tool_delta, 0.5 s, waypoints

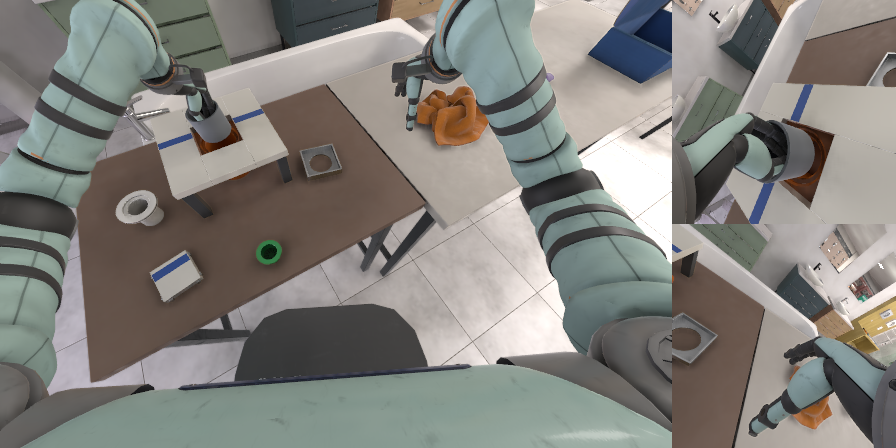R 140 299 400, 0 100 0, -6 0 100, 81, tips 13 -10 103, 18 89 104, 3 90 105. L -273 354 409, 1 98 -22, 6 -22 -97, 3, tips 11 -37 101, 18 -54 105, 4 -50 105. Base. Camera 1308, 1 90 43, 100 -1 0

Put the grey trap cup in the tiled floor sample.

Rt500500500 L499491535501494499554t501540502i500499500m498472500 B500500500
